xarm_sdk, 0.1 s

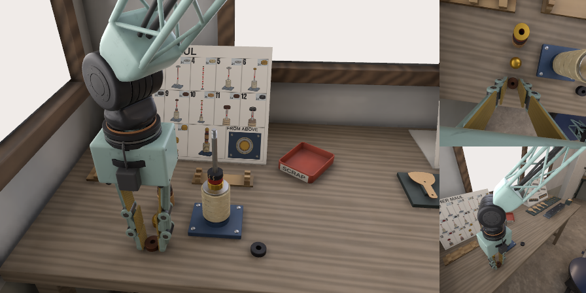R 580 812 27, 0 0 -100, -1 -100 0, 32. Camera 113 623 562, 83 9 -56, 10 -100 -2
arm.set_servo_cartesian([580.1, 812.2, 26.5, -179.8, 0.0, -0.5])
arm.set_gripper_position(155)

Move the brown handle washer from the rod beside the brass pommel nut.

arm.set_servo_cartesian([580.0, 812.2, 26.6, -179.8, 0.1, -0.5])
arm.set_gripper_position(230)
